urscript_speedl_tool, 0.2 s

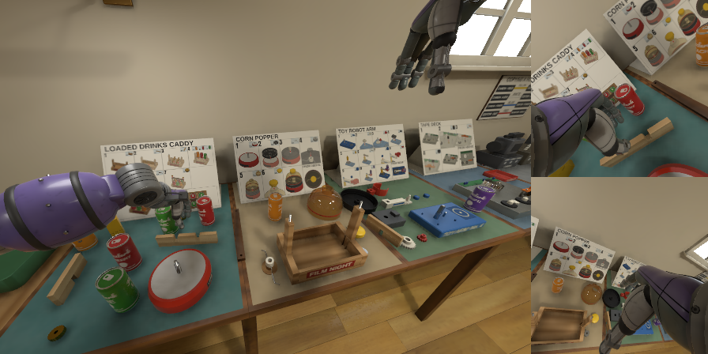R 242 13 325, 0 100 0, 18 0 98, 96, tips 15 -12 123, 21 106 124, 4 106 125, -13 107 122. L -255 391 413, -1 100 0, 8 0 -100, 32, tips 15 -23 124, 21 -70 125, 4 -70 125, -12 -71 122. Base. Head 10 30. Camera 501, 0 50 87, 100 0 0

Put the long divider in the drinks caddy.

speedl(in_tool([0.000, 0.000, 0.000, 0.00, 0.00, 0.00]), a=5) # right
rq_move(0) # right
set_thumb([0.000, 0.000, 0.000]) # right
set_index([0.000, 0.000, 0.000]) # right
set_middle([0.000, 0.000, 0.000]) # right
set_ring([0.000, 0.000, 0.000]) # right
speedl(in_tool([0.000, 0.000, 0.035, 0.00, 0.00, -0.02]), a=5) # left
rq_move(171) # left
set_thumb([0.000, 0.000, 0.000]) # left
set_index([0.000, 0.000, 0.000]) # left
set_middle([0.000, 0.000, 0.000]) # left
set_ring([0.000, 0.000, 0.000]) # left
set_base([0.000, 0.000, 0.00])
set_head([0.00, 0.00])
